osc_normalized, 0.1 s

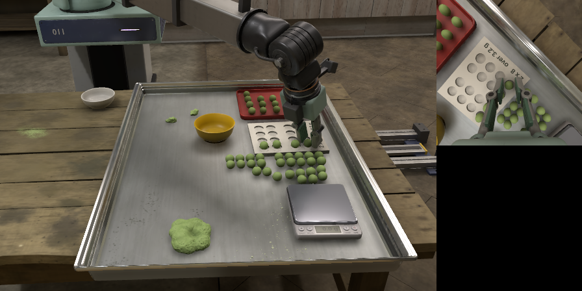R 617 557 32, -25 25 -93, 70 72 0, 22. Camera 1375 340 494, -85 3 -53, 4 100 -2

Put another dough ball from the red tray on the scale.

[0.000, 0.000, 0.019, 0.000, 0.000, 0.000, 0.54]
